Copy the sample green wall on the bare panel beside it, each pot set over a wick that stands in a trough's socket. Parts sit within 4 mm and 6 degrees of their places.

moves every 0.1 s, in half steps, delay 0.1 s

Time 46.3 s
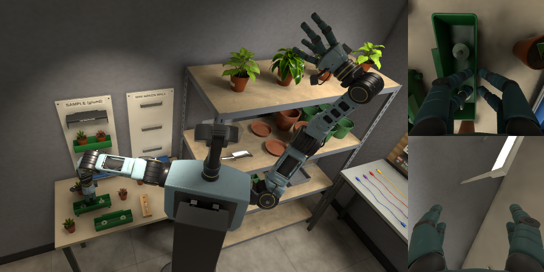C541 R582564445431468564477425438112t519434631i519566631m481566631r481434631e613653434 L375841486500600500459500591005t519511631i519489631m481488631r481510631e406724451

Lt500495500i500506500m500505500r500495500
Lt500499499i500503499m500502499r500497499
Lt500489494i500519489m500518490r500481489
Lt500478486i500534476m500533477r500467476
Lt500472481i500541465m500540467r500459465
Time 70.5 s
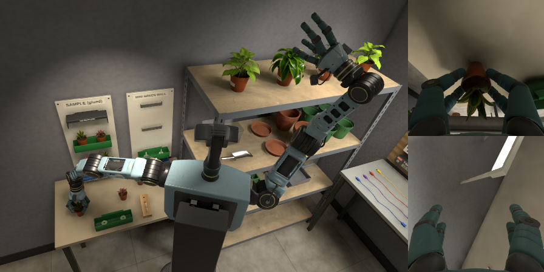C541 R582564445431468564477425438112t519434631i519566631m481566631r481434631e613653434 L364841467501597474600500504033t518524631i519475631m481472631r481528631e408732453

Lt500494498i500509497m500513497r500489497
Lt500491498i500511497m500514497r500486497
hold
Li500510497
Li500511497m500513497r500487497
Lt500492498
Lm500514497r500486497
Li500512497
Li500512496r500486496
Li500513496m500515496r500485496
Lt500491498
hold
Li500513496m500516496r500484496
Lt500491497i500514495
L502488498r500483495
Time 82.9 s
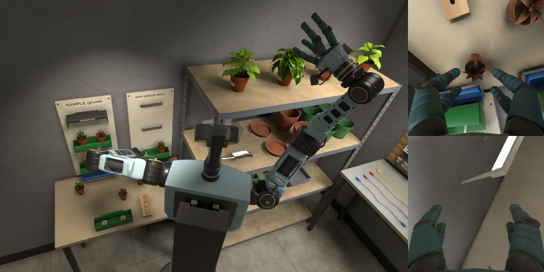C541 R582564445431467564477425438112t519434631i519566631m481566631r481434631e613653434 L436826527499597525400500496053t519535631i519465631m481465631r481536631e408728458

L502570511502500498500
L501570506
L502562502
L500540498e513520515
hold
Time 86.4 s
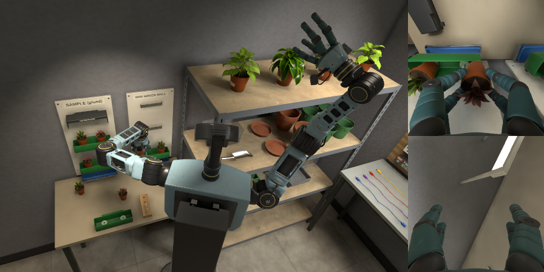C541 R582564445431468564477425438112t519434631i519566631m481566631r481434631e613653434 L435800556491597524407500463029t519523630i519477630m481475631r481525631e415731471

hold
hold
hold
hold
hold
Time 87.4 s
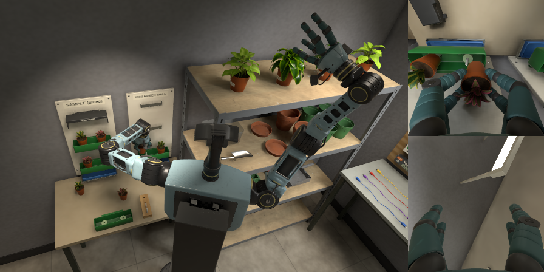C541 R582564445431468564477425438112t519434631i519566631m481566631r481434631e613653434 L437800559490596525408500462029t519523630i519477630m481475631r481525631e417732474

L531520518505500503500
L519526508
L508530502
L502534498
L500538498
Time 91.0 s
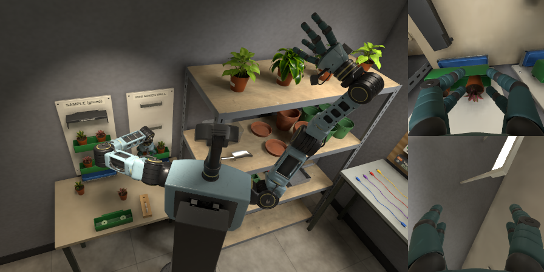C541 R582564445431467564477425438112t519434631i519566631m481566631r481434631e613653434 L445803545493597525403500476031t519524631i519476631m481475631r481525631e413730468

L522552370480546498500t500494500i500504500m500505500r500495500
L522554370480548498500t500498500m500502500
L522556370480550500500t500495498i500504498m500507498r500496498
L522554370482550500500t500499500i500502500m500503500r500498500
L522554370481548502500t500496499i500505499m500505499r500495499
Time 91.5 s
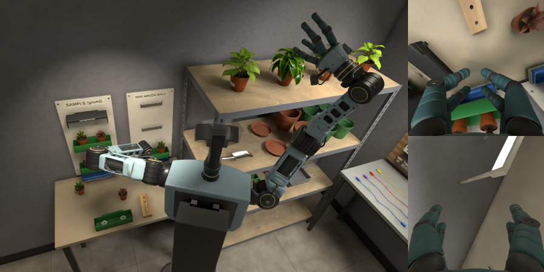C541 R582564445431467564477425438112t519434631i519566631m481566631r481434631e613653434 L450814519500599514400499507015t519515631i519483630m481484631r481517630e408725458

L522554370483546503500t500493498i500509497m500509497r500490497
L522556372483542505500t500501501i500500501m500499501r500500501
L521554376485540503500t500504501m500497501
L520546392487532504500r500505502
L515536413491524502500
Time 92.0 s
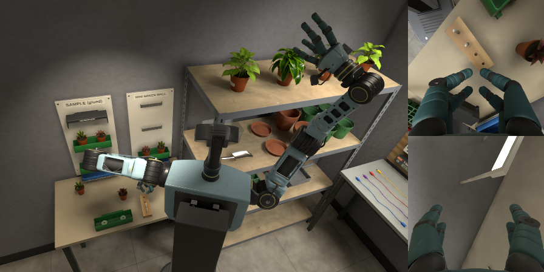C541 R582564445431467564477425438112t519434631i519566631m481566631r481434631e613653434 L454825495500600503407499536013t519515631i519486630m481486631r481514631e407724454

L511522443
Li500499500
hold
hold
hold
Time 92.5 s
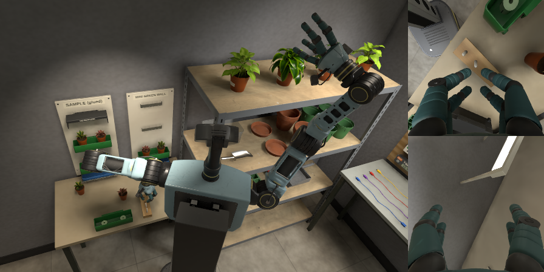C541 R582564445431467564477425438112t519434631i519566631m481566631r481434631e613653434 L456829486500600500410500544015t519516631i519484631m481485631r481516631e406725453

hold
hold
hold
L500500500
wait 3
L500512498
L501524496
L503536496
L502540498
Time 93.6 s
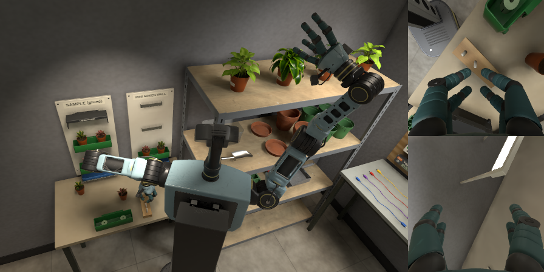C541 R582564445431467564477425438112t519434631i519566631m481566631r481434631e613653434 L455830486500600500410500544015t519516631i519484631m481485631r481516631e407726454

L502538498
L500532498t500495500i500505500m500504500r500495500
L500520498
L500512498t500495500i500505500m500504500r500495500
Lt500495500i500505500m500504500r500495500
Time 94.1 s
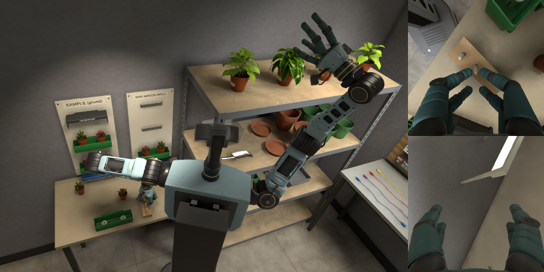C541 R582564445431468564477425438112t519434631i519566631m481566631r481434631e613653434 L456837486500600500410500544009t519512631i519487631m481487631r481513631e408731456

Lt500495500i500505500m500504500r500495500
Lt499500500i500499500m500504500r500495500
Li500500499m500504500r500496500
Lt500501499i500500499m500504500r500497500
Lt500496498i500506498m500503498r500496498
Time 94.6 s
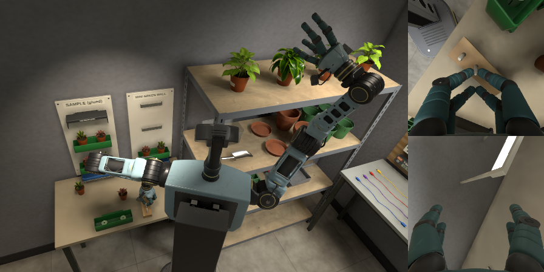C541 R582564445431467564477425438112t519434631i519566631m481566631r481434631e613653434 L456838486500600500410500544005t518510631i519489631m481492631r481506631e408731456

L500496498t500492497i500510496m500507496r500492495
L500480498t500489496i500514494m500512494r500487493
L500462498
L499454496t500492497i500514494
L491454492500504500500m500511495
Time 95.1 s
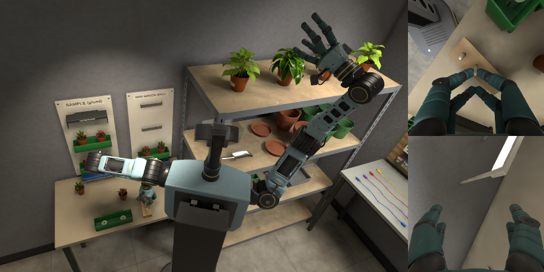C541 R582564445431467564477425438112t519434631i519566631m481566631r481434631e613653434 L456836486500600500410500544001t518508630i519490631m481493630r481505630e408730455

L472456476500518500500
L451454460500538500500
L429456439500558500500e482414439
L415460428498574500500e489404433
L406474418498582500500
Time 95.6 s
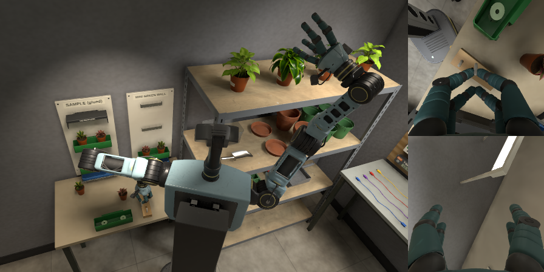C541 R582564445431467564477425438112t519434631i519566631m481566631r481434631e613653434 L449827481500600500418500557001t518508631i519490631m481493630r481505630e405719449

L403488413498584500500
L414498421500570500500
L429502437500554500500
L455502460
L478500479498516500500
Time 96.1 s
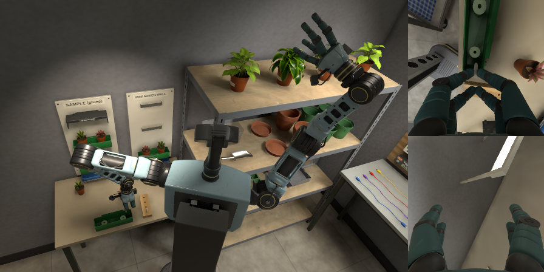C541 R582564445431467564477425438112t519434631i519566631m481566631r481434631e613653434 L432824466500600500456500590001t518508631i519490631m481493630r481505630e405703439

L492500490
hold
hold
hold
L502518500502500500500
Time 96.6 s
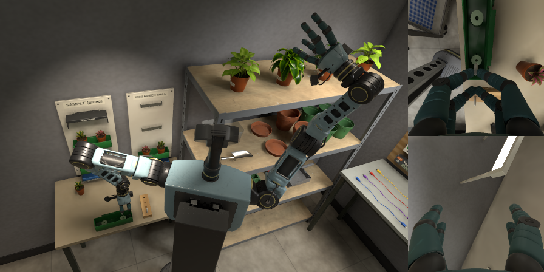C541 R582564445431467564477425438112t519434631i519566631m481566631r481434631e613653434 L429825463501600499462501593001t518508631i519490631m481493630r481505630e405701439

L502534500
L502546500502500498500
L502546500
L502540500
L502536500
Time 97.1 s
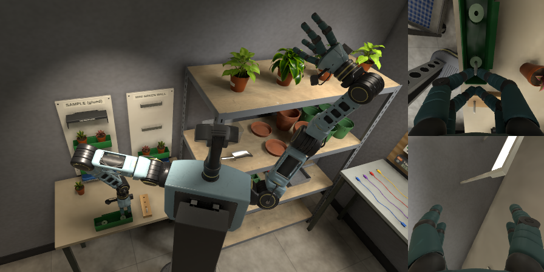C541 R582564445431468564477425438112t519434631i519566631m481566631r481434631e613653434 L429831463501600500462500593001t518508631i519490631m481493630r481505630e405706441

L500534500
L502534498
L500526498
hold
hold
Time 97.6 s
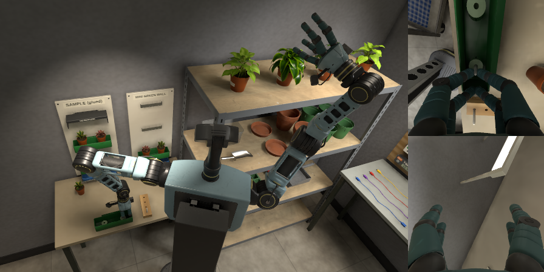C541 R582564445431468564477425438112t519434631i519566631m481566631r481434631e613653434 L429838463501600500462500593001t518508631i519490631m481493630r481505630e404713444

hold
hold
Lt500494497i499510496m500508496r500491496
Lt500498499i500504499m500503499r500497499
L502496500t500501500i500499500m500499500r500501500
Lt500503500i500497500m500497500r500503500
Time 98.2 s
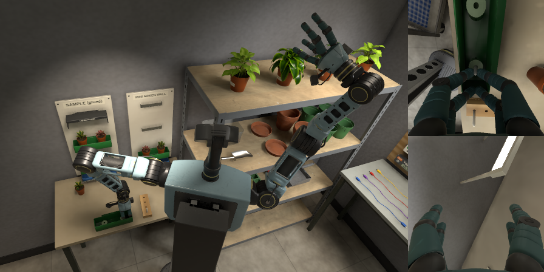C541 R582564445431467564477425438112t519434631i519566631m481566631r481434631e613653434 L429838463501600500462500593003t518509631i519489631m481493631r481505631e404713444

Lt500505500i500495500m500495500r500505500
Lt500507500i500493500m500493500r500508500
L500500498t500505500i500497500r500508500
Lt500502500
hold
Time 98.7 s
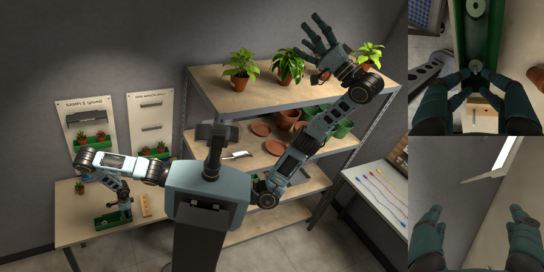C541 R582564445431467564477425438112t519434631i519566631m481566631r481434631e613653434 L429838463501600500462500593016t518516631i519483631m481486631r481514631e404713444

hold
L502486498
L504474499m500499500
L518468504502506500500
L537472509502516500500
L574476519500536500500
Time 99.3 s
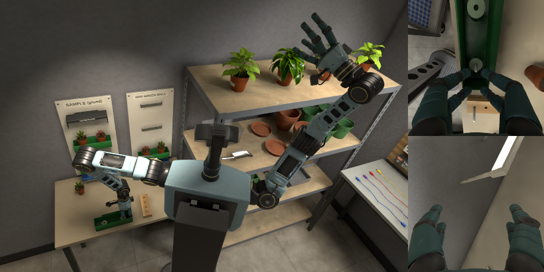C541 R582564445431467564477425438112t519434631i519566631m481566631r481434631e613653434 L430835463501600500463500593016t518516631i519484631m481484631r481516631e404711443

L603478527500556502500
L626478534500570502500
L631478537500576502500
L618480532500564500500
L597484526500548500500
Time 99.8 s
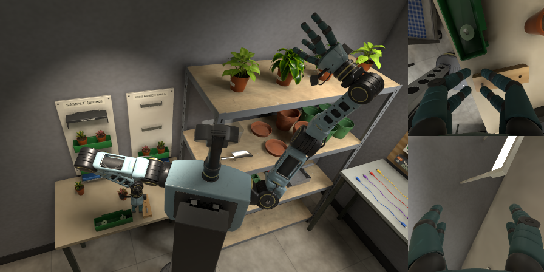C541 R582564445431467564477425438112t519434631i519566631m481566631r481434631e613653434 L448831469500600500497500600016t518516631i519484631m481484631r481516631e405717447

L562490515500530500500
hold
hold
hold
hold
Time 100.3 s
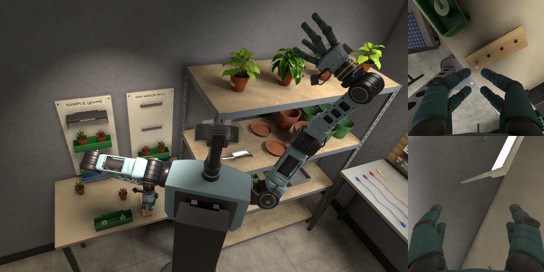C541 R582564445431467564477425438112t519434631i519566631m481566631r481434631e613653434 L461829472500600500519500598016t518516631i519484631m481484631r481516631e406725452

hold
L502512500
L502524500502498500500
L504536499
L502538498
L502536498
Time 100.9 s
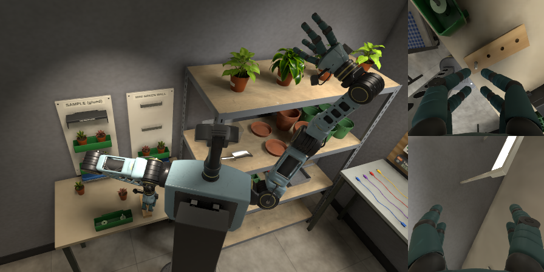C541 R582564445431467564477425438112t519434631i519566631m481566631r481434631e613653434 L461832473500600500519500598016t518516631i519484631m481484631r481516631e407727453

L502530498t500496500i500505500m500504500r500496500
L500522498
L500514498t500496500i500505500m500504500r500496500
Lt500496500i500505500m500504500r500496500
Lt500496500i500505500m500504500r500496500
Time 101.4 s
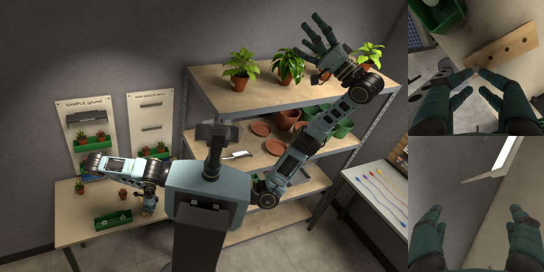C541 R582564445431467564477425438112t519434631i519566631m481566631r481434631e613653434 L461838473500600500518500598008t518512631i519488631m481487631r481512631e408731454

Lt500496500i500505500m500504500r500496500
Lt500501500i500500499m500504500r500496500
Li500500499m500504500r500496500
Lm500504500r500496500
L500496498t500495498i500507497m500503498r500497498
